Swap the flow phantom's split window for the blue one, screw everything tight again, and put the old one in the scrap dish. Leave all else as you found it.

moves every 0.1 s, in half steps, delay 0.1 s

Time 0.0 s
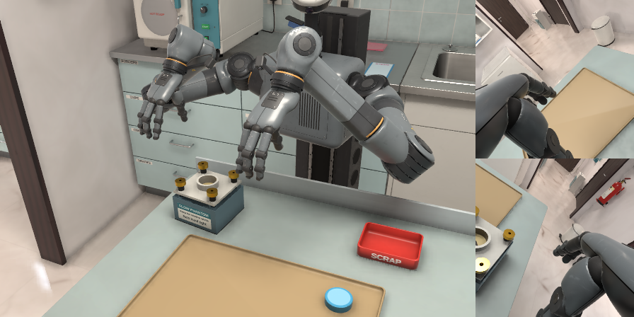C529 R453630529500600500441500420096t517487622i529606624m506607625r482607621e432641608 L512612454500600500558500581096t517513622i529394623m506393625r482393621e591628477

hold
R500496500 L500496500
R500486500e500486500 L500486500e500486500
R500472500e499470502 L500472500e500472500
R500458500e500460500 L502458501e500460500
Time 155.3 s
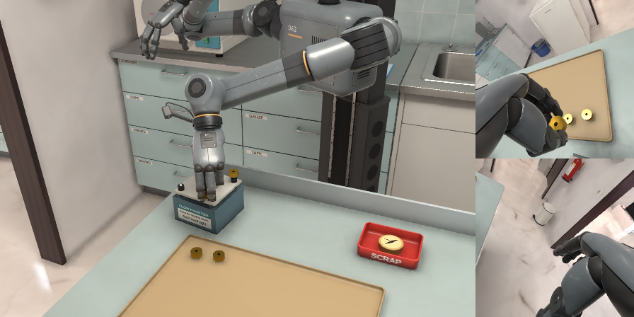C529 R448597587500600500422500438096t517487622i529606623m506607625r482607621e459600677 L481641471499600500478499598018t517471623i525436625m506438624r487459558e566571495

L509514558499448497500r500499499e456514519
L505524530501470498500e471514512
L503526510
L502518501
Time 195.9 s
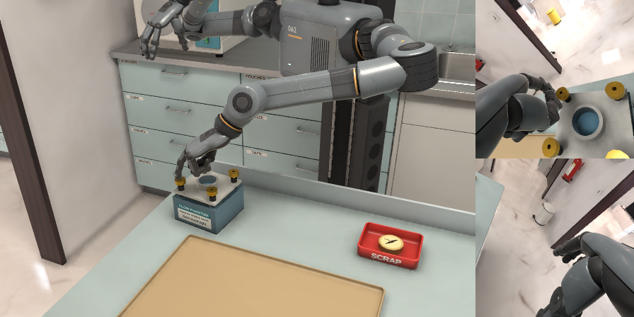C529 R448597586500600500422500438096t517487622i529606623m506607625r482607621e459600677 L478644486500600501600500509000t535423594i529390620m506460565r487463559e591581489

L500500496
hold
hold
L507510498
L513518499
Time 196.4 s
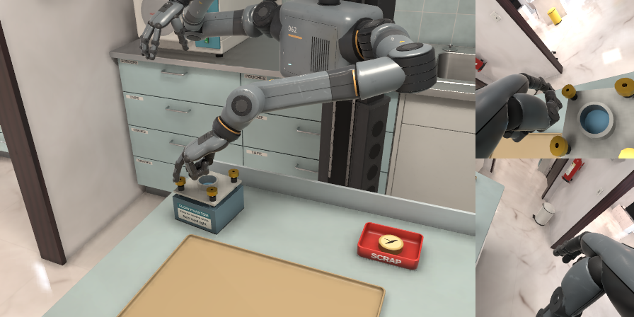C529 R448597586500600500422500438096t517487622i529606623m506607625r482607621e459600677 L478644484500600500600500509000t535423594i529390620m506460565r487463559e590581489

L516518502
L512512509
L496508509
L481504510
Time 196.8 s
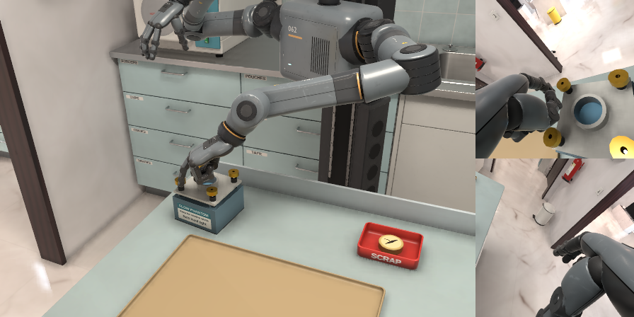C529 R448596586500600500422500438096t517487622i529606623m506607625r482607621e459600677 L480647484500600500600500509000t535423594i529390620m506460565r487463559e593582488

L469500518
L468500526
L483500538
L503498546
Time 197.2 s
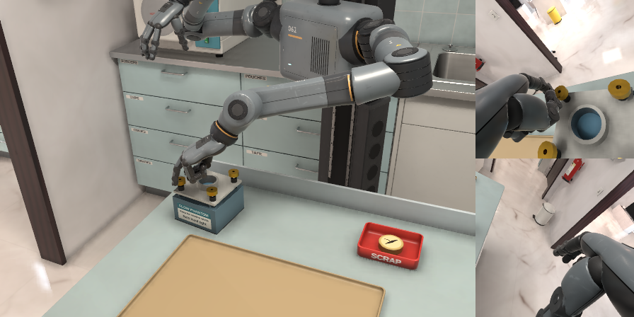C529 R448597586500600500422500438096t517487622i529606623m506607625r482607621e459600677 L475648487500600500600500510000t535423594i529391621m506460565r487463559e588584489

L524498537i500501501
L539500520e535488499
L543500495
L536502475i500503501
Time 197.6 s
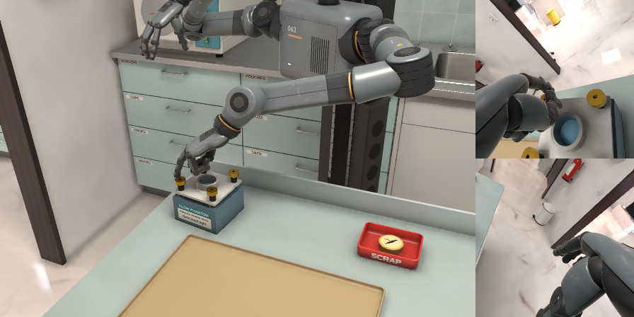C529 R447597587500600500422500438096t517487622i529606623m506607625r482607621e459600677 L478647495500600500600500509000t535423594i530388620m506460565r487463559e591583488

L518502460
L499502448i500503501
L476502456
L461502478
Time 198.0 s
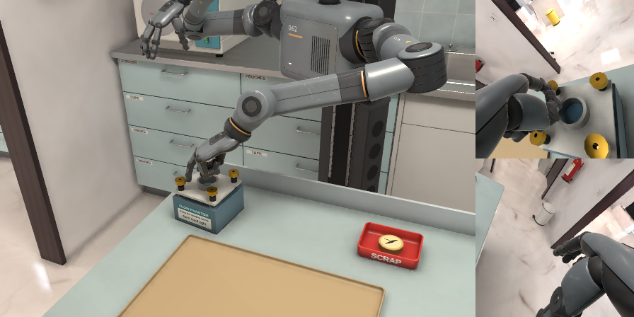C529 R448596587500600500422500438096t517487622i529606623m506607625r482607621e459600677 L483647489500600500600500509000t535423594i529392621m506460565r487463559e595582488

L457498505i500498499
L464496525
L483498538i500498499
L503500546
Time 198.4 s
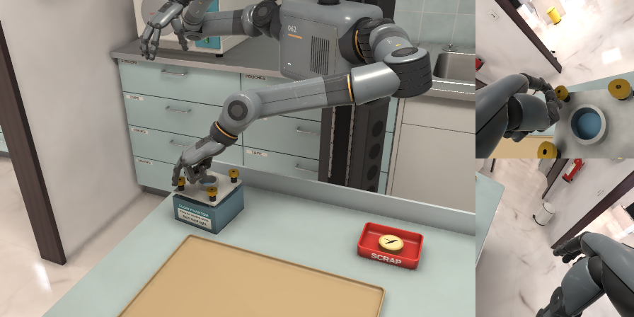C529 R447597586500600500422500438096t517487622i529606623m506607625r482607621e459600677 L475648487500600500600500510000t535423594i529391621m506460565r487463559e588583489

L526500538e520494499
L539500520i500502501e535486499
L540500497
L536502475
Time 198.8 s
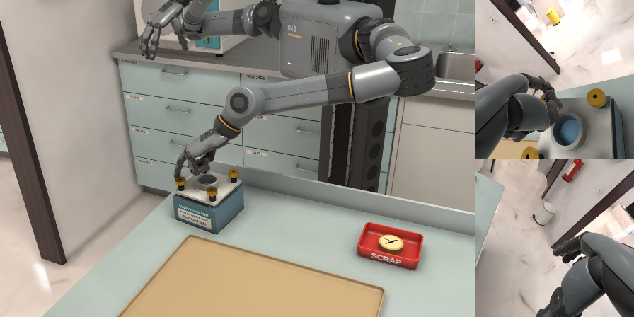C529 R447596587500600500422500438096t517487622i529606623m506607625r482607621e460599677 L480648495500600500600500509000t535423594i530388620m506460565r487463559e593582488

L518500460i500503502
L500502446i500504502
L479502455i500499500
L461502478i500498499
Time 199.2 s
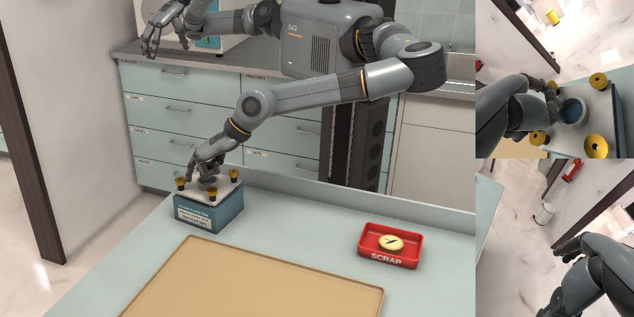C529 R448596587500600500422500438096t517487622i529606623m506607625r482607621e460599677 L482648487500600500600500509000t535423594i529392622m506460565r487463559e594582488

L457498505i500498499
L464496525
L483498538i500498499
L503500546
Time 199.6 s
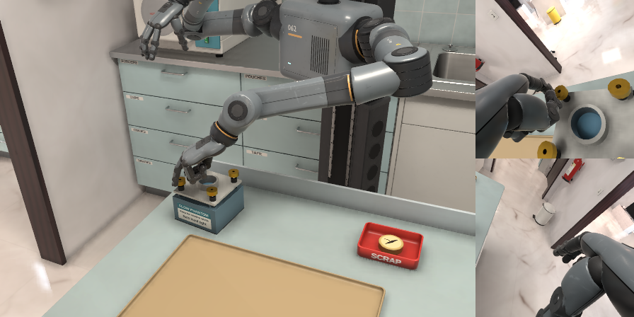C529 R447597586500600500422500438096t517487622i529606623m506607625r482607621e459599677 L475648487500600500600500510000t535423594i529391621m506460565r487463559e588583489

L524500537
L539500520
L542500497i500504501
L537500476
